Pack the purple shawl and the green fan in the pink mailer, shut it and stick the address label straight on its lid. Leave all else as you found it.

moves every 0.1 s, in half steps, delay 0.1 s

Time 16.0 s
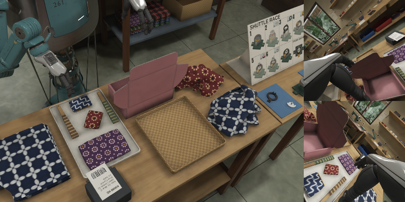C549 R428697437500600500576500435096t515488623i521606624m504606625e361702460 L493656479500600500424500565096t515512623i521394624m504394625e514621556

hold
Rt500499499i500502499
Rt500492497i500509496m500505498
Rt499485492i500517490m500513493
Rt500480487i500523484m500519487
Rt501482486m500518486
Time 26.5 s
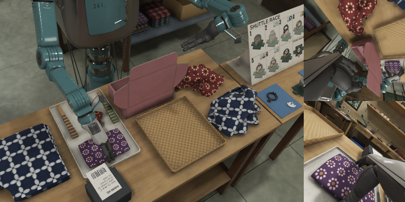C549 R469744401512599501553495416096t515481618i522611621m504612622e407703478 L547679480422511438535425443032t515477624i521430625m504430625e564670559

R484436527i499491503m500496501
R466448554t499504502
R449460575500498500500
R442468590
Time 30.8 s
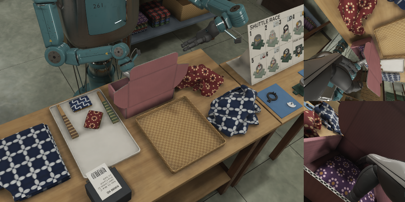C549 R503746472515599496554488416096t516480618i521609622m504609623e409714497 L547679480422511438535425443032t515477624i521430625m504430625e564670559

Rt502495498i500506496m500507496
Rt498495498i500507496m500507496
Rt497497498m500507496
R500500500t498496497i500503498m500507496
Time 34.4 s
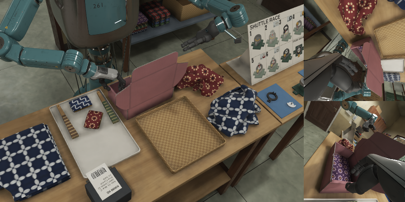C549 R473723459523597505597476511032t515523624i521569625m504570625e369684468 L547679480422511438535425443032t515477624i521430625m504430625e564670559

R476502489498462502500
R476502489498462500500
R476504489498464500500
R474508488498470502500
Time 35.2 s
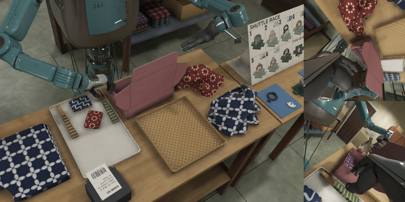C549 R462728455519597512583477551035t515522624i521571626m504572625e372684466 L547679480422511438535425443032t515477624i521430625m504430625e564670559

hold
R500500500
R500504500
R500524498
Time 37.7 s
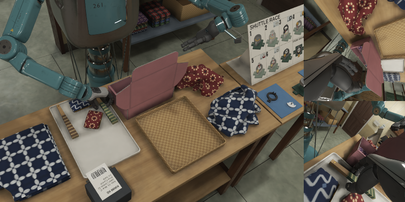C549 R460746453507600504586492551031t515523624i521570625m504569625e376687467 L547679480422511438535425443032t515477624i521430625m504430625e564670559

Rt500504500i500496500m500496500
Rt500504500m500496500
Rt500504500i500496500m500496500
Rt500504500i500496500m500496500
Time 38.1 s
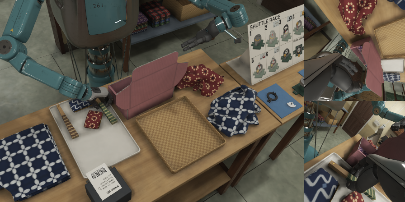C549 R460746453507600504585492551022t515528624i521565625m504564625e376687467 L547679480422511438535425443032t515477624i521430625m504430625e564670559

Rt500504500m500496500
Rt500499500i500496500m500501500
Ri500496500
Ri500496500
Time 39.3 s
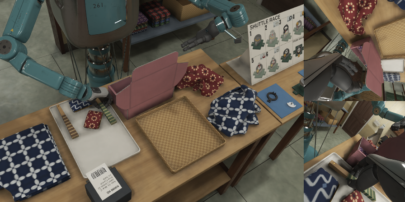C549 R460746453507600504585492551012t515533624i521559625m504561625e376687467 L547679480422511438535425443032t515477624i521430625m504430625e564670559

R500474498
R498448498500502500500
R497432495502518498500
R499428494504536499500
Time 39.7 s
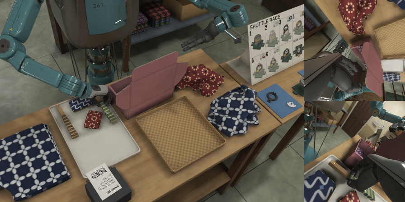C549 R460741453507600504586492551012t515533624i521558625m504561625e375685466 L547679480422511438535425443032t515477624i521430625m504430625e564670559

R508432500506546501500
R521436507506552501500
R536450516504554501500
R548464524502554500500
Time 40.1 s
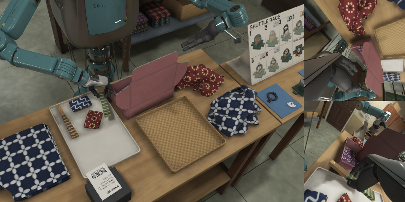C549 R462726453508600505597491521012t515533624i521558625m504561625e368680466 L547679480422511438535425443032t515477624i521430625m504430625e564670559

R557476530500554502500
R562482534498554502500
R568490535496556501500
R572496536496556501500
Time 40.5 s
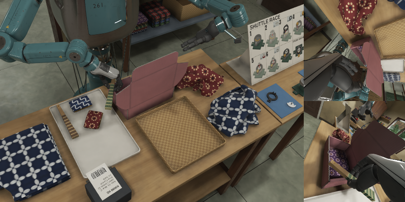C549 R474720459508600501598492482012t515533624i521558625m504561625e375684465 L547679480422511438535425443032t515477624i521430625m504430625e564670559

R573500534496556501500
R573504534496556501500e614546522
R573510534498556500500
R569516533498552500500
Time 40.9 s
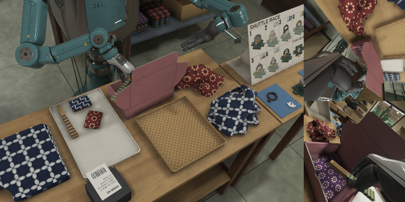C549 R489720466506600495583493445012t515533624i521558625m504561625e397695469 L547679480422511438535425443032t515477624i521430625m504430625e564670559

R555520528498544498500
R539520520498532498500
R520512510500518500500
R507504504500506500500
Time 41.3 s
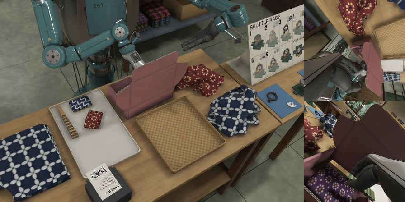C549 R501724472505600493561491421012t515533624i521558625m504561625e416701477 L547679480422511438535425443032t515477624i521430625m504430625e564670559

hold
hold
hold
hold
R512520501 L484514490500496500500
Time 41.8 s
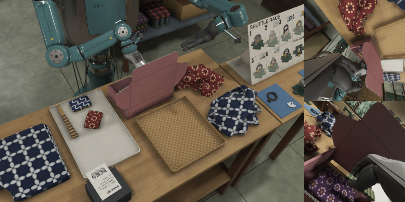C549 R502724473505600493558491419012t515533624i521558625m504561625e417701478 L547679480422511438535425443032t515477624i521430625m504430625e564670559

R524540501 L467526483500492500500e500514510
R520556502 L462530478500492500500e498514508
R510562500 L464526478498494500500e496514501
R502558500 L464520476
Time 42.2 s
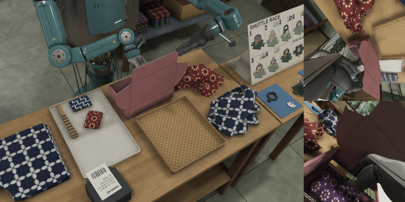C549 R505732473505600493558491419012t515533624i521558625m504561625e418702481 L541683476425511435537425445032t515477624i521430625m504430625e564672561

R500546500 L469512475
R500534500m500494498 L472508476
R500524500 L476506477
R500514500 L484504486
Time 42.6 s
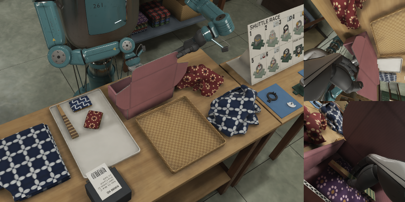C549 R506742473505600493558491419012t515533624i521558625m504561625e417705483 L534686471426510434538425446032t515477624i521430625m504430625e562674558

L495502495
hold
hold
L500498500485502485500
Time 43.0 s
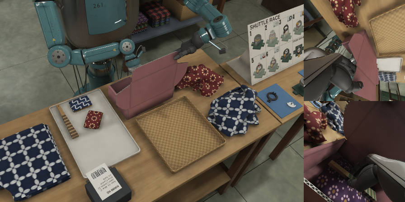C549 R506743473505600493559491419012t515533624i521558625m504561625e417705484 L532687469426510434538425446032t515477624i521430625m504430625e561674556

L500496502467504471500
L499498504461504463500
L497500505461502461500
L494502507463502462500
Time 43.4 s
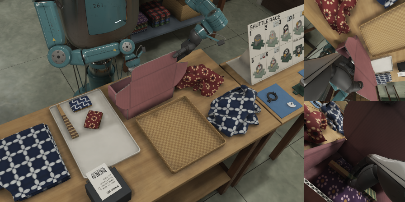C549 R506743473505600493559491419012t515533624i521558625m504561625e417705484 L532687470427512433518408464032t516477624i521430625m504430625e563675561

L494504509465500462500
L494506509466500460500t498500500
Rt501516495m501493497 L492506510464502458500t497499500i501501500
L492506510464502458500t495499500
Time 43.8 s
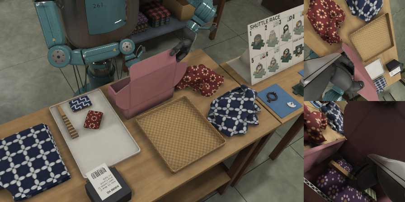C549 R506743473506600493559491419012t515533624i521559625m504561625e417705484 L530687472430514430490401490033t518478624i520429625m504430625e565677570

L494508511464502458500i502501500
L494508509462502455500t494499500
L494510507462502455500t493499500
L494510507464500456500i502500500
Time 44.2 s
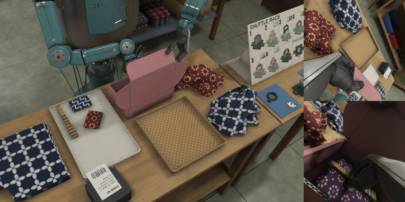C549 R506743473506600493558491419012t515533624i521558625m505561624e417705484 L529689474433517427460410516032t518477625i520430625m504430625e566680579

L496512507464500456500t492499499
L495514505464502456500t492500499i503499500
L497516503466502456500
L498518502466500458500t492502499e484528529
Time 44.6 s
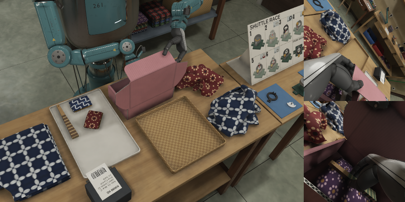C549 R506743473506600493558491419012t515533624i521558625m505561624e417705484 L528692476438518423435433537029t517474624i521432625m504430625e565684587

L498518500468500460500t491503499i502497500
L500518500469498461500t491503500
L500518500471496463500t492503500i501496501
L500516500476496470500t493503500i501496501
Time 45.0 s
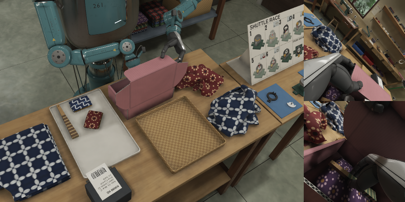C549 R506743473506600493558491419012t515533624i521558625m505561624e417705484 L527695476444516419420464548030t514476624i522431625m504430625e560691593

L502510498486498481500
L505502497502500500500t494503500i500498500
L505496497516500520500
L505490495526502532500t495502500m500498500
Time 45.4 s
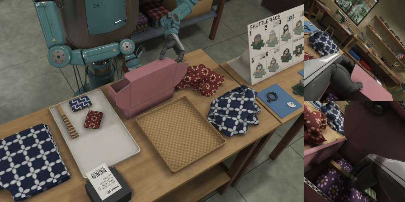C549 R506743473506600493558491419012t515533624i521558625m505561624e417705484 L527696476446515417418471549032t513477624i522430625m504430625e556696595

L505488495531502537500t496501500i500498500m500499500e538452473
L505484497532504540500t498501500
L505482497531504537500t499500500i499497500
L503486497520502523500t500499500
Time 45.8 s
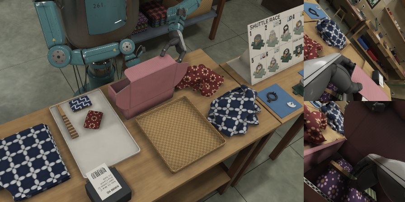C549 R506743473506600493558491419012t515533624i521558625m505561624e417705484 L528693476440517422431440540035t511479624i522429625m504429625e563687590

Lt501498500
L500500500t502497500
Lt503493499i500503500m500501500
Lt503490498i500506499m500503499
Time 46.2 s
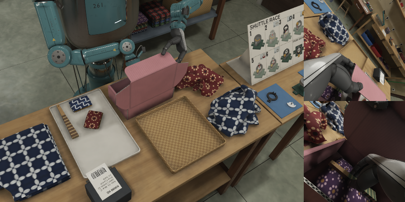C549 R506743473506600493558491419012t515533624i521558625m505561624e417705484 L528692476438518423435433537035t513478625i521427625m504429625e565684588

Lt502492498i500505499
Rt501512497i499491497m500495498 L500500498502500502500t500504500i500498500m500498500
R498506500t500504499i500497499m500498499 L503498497511500515500t499507501i500496501m500496501
R498502500t500499500i500501500m500501500 L503494495521498525500t499508501i500495501
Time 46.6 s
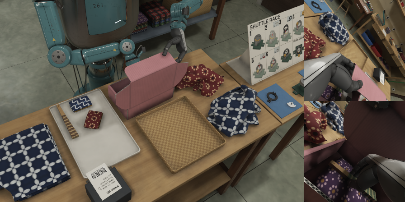C549 R506743473506600493558491419012t515533624i521559625m504561625e417705484 L528692476438517423437432536030t516475624i521430625m504430625e565684588

R498500502t500499500i500501500m500501500 L504492493524498530500t499505501
R498496502t500498500i500502500m500502500 L503492495524498530500t499503500
R498494502t500498500i500502500m500502500e500494492 L505494497525498528500t499502500
R498486500t500494500i500507500m500506500 L506492499521498525500t499499500i501500500
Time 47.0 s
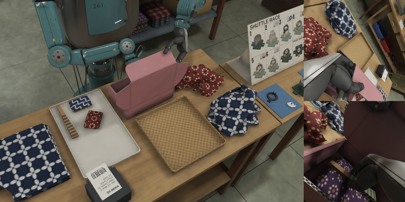C549 R506742473505600493558491419017t515530624i521561625m504564625e417705484 L529690475436517426453414521039t515481625i521426626m504428625e566681583

R498464502t500488500i500513500m500511500 L511492506516498520500t500498500i500501500
R494442501 L519494518513498515500t500497500
R473426490506500493500i500508500 L528492531505500503500
R450424475511500486500 L533488536499506494500i500501500
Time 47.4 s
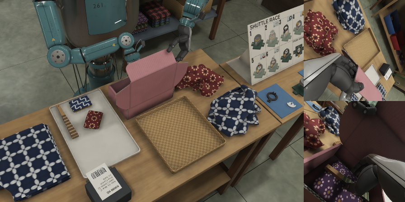C549 R505733473506600493559491419039t515520624i521573625m504574625e417703481 L532688477434517427465407510038t515480625i521427626m504428625e568678582

R429434458514498481500 L528484532492516478500
R417444446517498477500e387480466 L523482525489526465500
R414446441520498476500e378472468 L523486515486530458500
R419444440520498476500e382464477 L523492509484530458500
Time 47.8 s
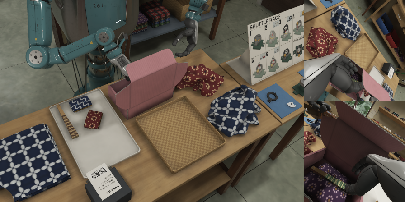C549 R489719464521598505558491419042t515518624i521575625m504575625e400701475 L538685484429526435450416521036t515479625i521428626m504428625e570674589

R429436438519498477500 L523498505484530460500
R440430434519496479500 L524500501486530460500
R451426430520494482500 L525504499486530460500
R465426423522494482500 L523506497484530460500
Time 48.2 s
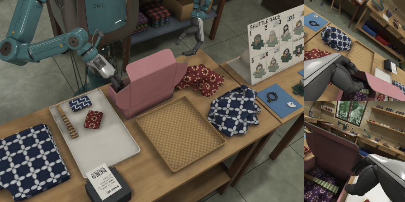C549 R476705451536591519559493419042t515518624i521575625m504575625e377692470 L542686485426542448435437543036t515479625i521428626m504428625e571671591

R484438413525494481500 L524508495484530460500
R501454406525492481500 L524510495484530460500
R514478417522492484500 L522510494484530458500e503492503
R521496439517494489500 L522512494484530458500e503492505
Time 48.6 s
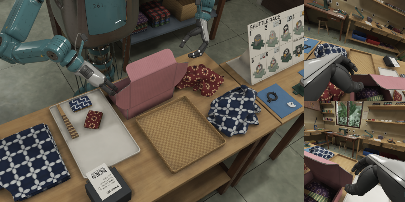C549 R473692432547581536563499422042t515518624i521575625m504575625e375683465 L548688485430558458432464564036t515479625i521428626m504428625e571670592

R515504466509496494500 L522510494486530460500
L520510494486528462500
L515510495486524468500
R500500502 L511508496491518476500
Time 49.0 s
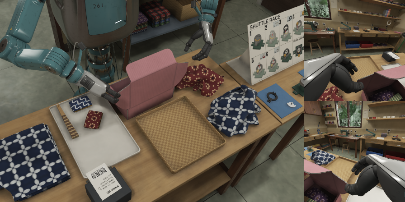C549 R476692427549576542565501424042t515518624i521575625m504575625e381683463 L552691484441573465441491580036t515479625i521428626m504428625e572669592

L507504497495510487500
hold
hold
hold
R503510507498502500500t500505500i500496500m500496500 L493510496498502498500t500494500i500506500m500505500
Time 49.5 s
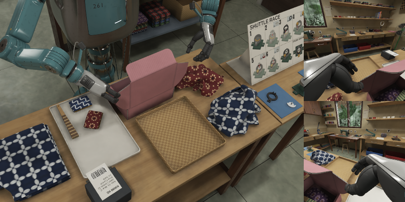C549 R476692427549577542565501424042t515518624i521575625m504575625e381683463 L554692483445576466446498584036t515479625i521428626m504428625e572669592

R507520516497504497500 L488518491497504497500
R512526519i500496500m500496500 L482526488497504497500i500506500m500505500
R517528518498502498500t500503500i500496500m500496500 L480530488t500495500i500506500m500505500
R519530516t500503500i500496500m500496500 L478530487498502500500t500495500i500506500m500505500
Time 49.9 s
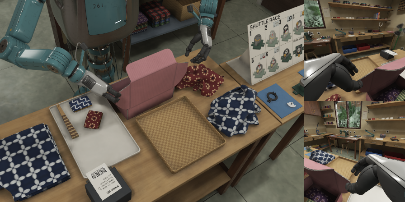C549 R477695429550577540563499422034t515522624i521571625m504571625e380686465 L551695482446577466447501585026t515474625i521433626m504432625e571671591

R517528514i500496500m500496500 L480526488t500495500i500506500m500505500
R514522511t500503500i500496500m500496500 L484522490t500495500i500506500m500505500
R510516508t500503500i500496500m500496500 L489516494t500495500i500506500m500505500
Rt500503500i500496500m500496500 L495508497t500495500i500507500m500505500
